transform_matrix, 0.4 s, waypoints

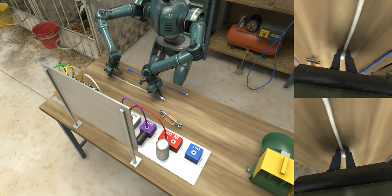R 492 -218 835, 0 -43 -90, 100 -1 0, 14. L 496 216 835, 0 43 -90, -100 1 0, 14. Base. Camera 1261 700 1889, -51 -40 -76, -55 83 -6
right matrix: 0.008 1.000 -0.003 0.492 0.903 -0.009 -0.430 -0.218 -0.430 0.000 -0.903 0.835; gripper: 0.014
left matrix: -0.006 -1.000 -0.002 0.496 -0.903 0.005 0.430 0.216 -0.430 0.005 -0.903 0.835; gripper: 0.014
base: 0.000 0.000 0.000

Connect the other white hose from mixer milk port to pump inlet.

right matrix: 0.109 0.970 0.216 0.502 0.990 -0.086 -0.115 -0.212 -0.093 0.226 -0.970 0.897; gripper: 0.000
left matrix: 0.092 -0.973 0.211 0.505 -0.992 -0.070 0.109 0.213 -0.092 -0.220 -0.971 0.897; gripper: 0.000
